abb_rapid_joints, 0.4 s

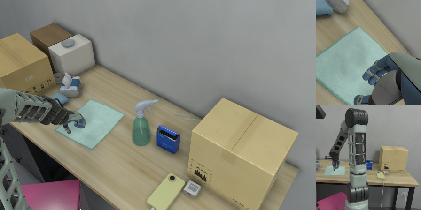R joints -65 2 16 136 -56 19 77, 370 377 64, -3 -4 -100, 60 80 -5, 29, tips 13 19 105, 18 60 106, 3 60 106, -11 60 102, -24 62 92. Camera 618 -476 976, 9 72 -69, 99 -12 0
MoveAbsJ [-65.2,1.9,15.6,135.8,-55.6,19.2,77.3], vmax, fine, tool0;
g_MoveTo 28.9;
Set_thumb [13.0,18.6,104.7];
Set_index [17.8,60.0,105.8];
Set_middle [3.1,60.1,105.7];
Set_ring [-10.9,60.2,102.1];
Set_little [-23.6,61.7,91.6];

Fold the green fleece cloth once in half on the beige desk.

MoveAbsJ [-68.1,6.7,14.1,139.7,-96.2,19.4,119.3], vmax, fine, tool0;
g_MoveTo 28.8;
Set_thumb [13.0,18.7,104.7];
Set_little [-23.4,61.7,92.0];
